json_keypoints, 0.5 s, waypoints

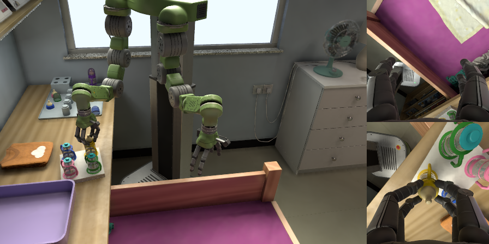R 454 11 111, 2 0 -100, 99 16 2, 21, tips 20 -15 145, 18 21 146, -18 21 146, -18 -21 146. L 250 569 194, 0 0 -100, 99 13 0, 126, tips 18 74 147, 18 -74 147, -18 -74 147, -18 74 147. Base. Camera 1008 1120 977, -62 -56 -54, -68 73 3
{"right": {"points": [452.0, 10.5, 231.1, 433.7, 7.5, 110.8, 474.1, 13.9, 111.4], "thumb": [20.3, -15.4, 144.7], "index": [18.4, 21.5, 146.4], "middle": [-18.4, 21.0, 146.3], "ring": [-18.4, -20.7, 145.9]}, "left": {"points": [249.9, 568.9, 314.5, 322.7, 578.5, 194.7, 177.8, 559.5, 194.3], "thumb": [18.4, 74.0, 146.6], "index": [18.4, -74.1, 146.5], "middle": [-18.4, -74.1, 146.5], "ring": [-18.4, 74.1, 146.5]}, "base": [0.0, 0.0, 0.000]}

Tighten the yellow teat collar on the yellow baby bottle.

{"right": {"points": [453.3, 9.5, 229.6, 440.8, 8.4, 109.6, 466.7, 10.2, 109.7], "thumb": [18.0, 14.3, 127.5], "index": [18.4, -23.9, 118.1], "middle": [-18.4, -23.9, 118.5], "ring": [-18.4, 24.1, 118.2]}, "left": {"points": [253.2, 569.2, 313.5, 325.6, 578.8, 193.4, 180.7, 559.9, 193.5]}}
